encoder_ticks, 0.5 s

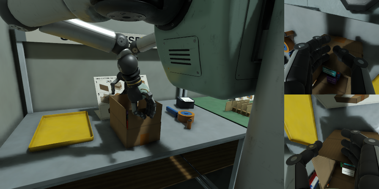R joints 97 0 -129 48 -39 41 -112, 696 32 1007, 1 38 -92, -1 -92 -38, 40, tips 0 -29 145, 23 28 147, 0 28 147, -23 28 147. L joints 90 36 -107 130 -54 -11 88, 361 22 994, -1 -38 -92, 1 92 -38, 4, tips 0 12 145, 23 -11 147, 0 -10 146, -23 -10 146. Torso joints 845. Base. Camera -180 344 1247, 85 -47 -25, -47 -88 3
3147,2045,581,2594,1606,2514,776,40,0,-29,145,23,28,147,0,28,147,-23,28,147,3068,2452,834,3530,1430,1919,3052,4,0,12,145,23,-11,147,0,-10,146,-23,-10,146,845,0,0,2048

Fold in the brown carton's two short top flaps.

3183,2166,645,2880,1626,2272,821,40,0,-30,145,23,28,147,0,28,147,-23,28,147,3073,2435,837,3391,1432,2069,2984,5,0,12,145,23,-11,147,0,-10,146,-23,-10,146,846,0,0,2048
